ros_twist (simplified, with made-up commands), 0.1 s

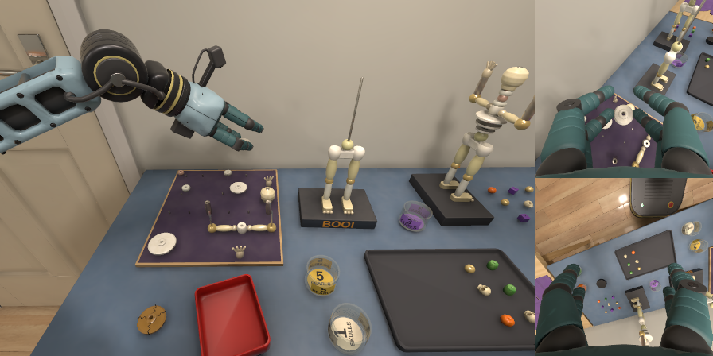R 381 -280 298, 0 0 -100, 0 100 0, 112, tips 19 -66 131, 19 66 131, -19 66 131, -19 -66 131. L 520 212 184, 63 -47 -62, -59 -81 0, 24, tips 19 20 131, 19 -20 131, -19 -22 132, -19 21 131. Base. Head 20 37. Camera 134 30 402, 75 27 -61, 34 -94 0

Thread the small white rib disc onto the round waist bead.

right_twist: {linear: {x: 0.000, y: 0.000, z: 0.000}, angular: {x: 0.00, y: 0.00, z: 0.00}}
right_gripper: {position: 0.112}
right_thumb: {thumb_x: 0.000, thumb_y: 0.000, thumb_z: 0.000}
right_index: {index_x: 0.000, index_y: 0.000, index_z: 0.000}
right_middle: {middle_x: 0.000, middle_y: 0.000, middle_z: 0.000}
right_ring: {ring_x: 0.000, ring_y: 0.000, ring_z: 0.000}
left_twist: {linear: {x: 0.047, y: -0.172, z: 0.140}, angular: {x: -0.03, y: -0.02, z: -0.15}}
left_gripper: {position: 0.025}
left_thumb: {thumb_x: 0.000, thumb_y: 0.000, thumb_z: 0.000}
left_index: {index_x: 0.000, index_y: 0.000, index_z: 0.000}
left_middle: {middle_x: 0.000, middle_y: 0.000, middle_z: 0.000}
left_ring: {ring_x: 0.000, ring_y: 0.000, ring_z: 0.000}
cmd_vel: {linear: {x: 0.000, y: 0.000}, angular: {z: 0.00}}
head: {pan: 0.00, tilt: 0.00}
